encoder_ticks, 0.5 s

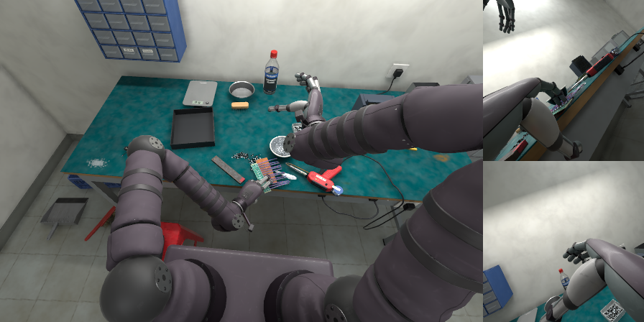R joints -17 18 1 137 12 -61 35, 614 -78 418, 70 64 -32, 71 -60 38, 114, tips 15 -24 137, 21 109 141, 4 109 141, -13 110 136, -28 111 118. L joints 23 85 20 125 -37 -78 -57, 498 -48 -13, 59 -37 -72, -55 46 -69, 82, tips 15 6 139, 24 -91 141, 6 -91 141, -9 -32 70, -22 -31 62. Torso joints 586. Camera 44 6 869, 56 5 -83, 9 -100 0
1852,2252,2063,3607,2189,1350,2445,114,15,-24,137,21,109,141,4,109,141,-13,110,136,-28,111,118,2305,3020,2272,3465,1632,1162,1399,82,15,6,139,24,-91,141,6,-91,141,-9,-32,70,-22,-31,62,586

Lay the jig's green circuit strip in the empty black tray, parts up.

1852,2252,2063,3607,2189,1350,2445,114,15,-24,137,21,109,141,4,109,141,-13,110,136,-28,111,118,2328,3027,2241,3484,1516,1115,1423,65,15,-13,139,24,-92,141,7,-91,141,-9,-33,70,-22,-32,62,586
